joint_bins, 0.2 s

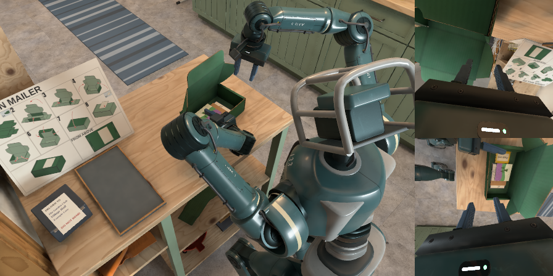R joints 141 18 -104 81 -50 97 127, 422 -56 1115, 14 0 -99, 91 40 12, 43. L joints 140 16 -133 137 -145 80 138, 472 89 976, 97 -1 -24, 0 100 -3, 50. Torso joints 243. Base. Camera -111 542 1761, 49 -40 -77, -65 -76 -2

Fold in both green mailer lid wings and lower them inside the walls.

123 145 135 137 116 133 76 92 140 143 141 124 167 103 102 116 128 128 128 128
